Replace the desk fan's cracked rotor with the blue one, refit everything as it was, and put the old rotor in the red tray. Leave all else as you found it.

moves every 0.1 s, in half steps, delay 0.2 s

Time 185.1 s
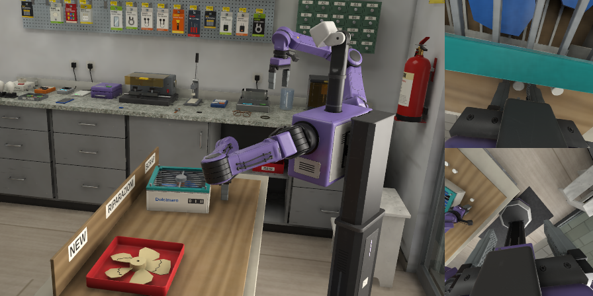C517 R564585750500600500566500575094e649554765 L509690679500600500502500600034e503626597

hold
L502500501500500500500
hold
hold
L504502500
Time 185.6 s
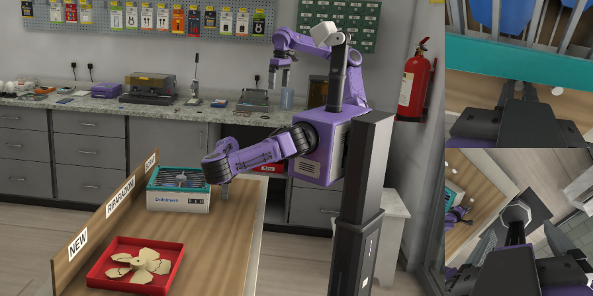C517 R564585750500600500566500575094e649554765 L509690679500600500502500600021e503626597

hold
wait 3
L504484502
L504462500
L503430499e502478483
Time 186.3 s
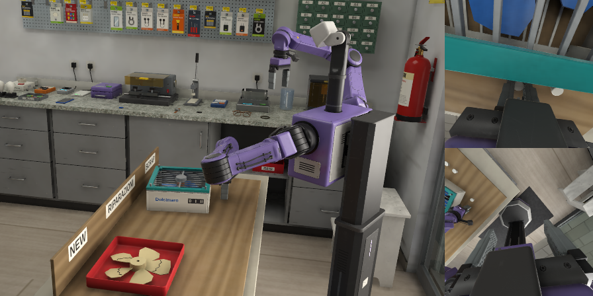C517 R564585750500600500566500575094e649554765 L509690679500600500502500600021e503626597

L501408494e502470481
L493392486e505462476
L488386474e510454465
L478390458e520456454
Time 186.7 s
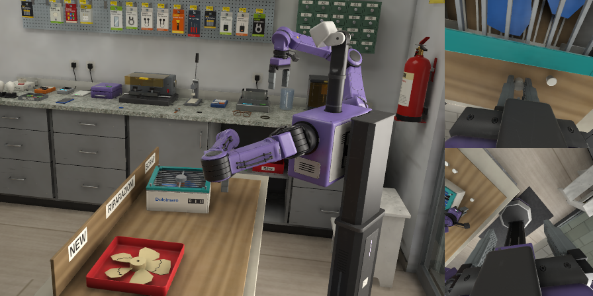C517 R564585750500600500566500575094e649555765 L509677678499600500502500600021e503621595

L470400441
L460418426
L453438413
L446460403
